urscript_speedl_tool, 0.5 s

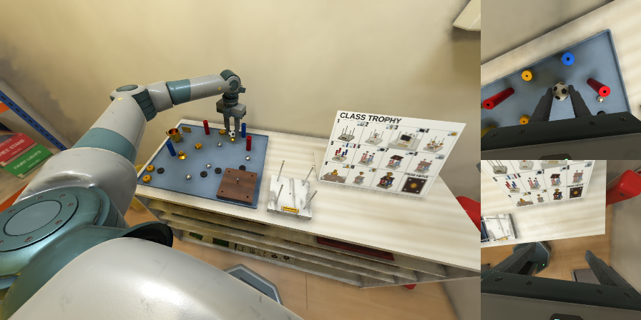R 548 247 166, 0 100 0, 88 0 -47, 128. L -41 528 642, 1 100 0, 88 0 -47, 40. Head 28 49. Camera 602, 0 75 66, 100 0 0

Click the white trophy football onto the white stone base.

speedl(in_tool([0.000, 0.000, 0.000, 0.00, 0.00, 0.00]), a=5) # right
rq_move(0) # right
speedl(in_tool([-0.061, 0.136, -0.141, 0.00, 0.00, 0.00]), a=5) # left
rq_move(195) # left
set_head([0.00, 0.00])
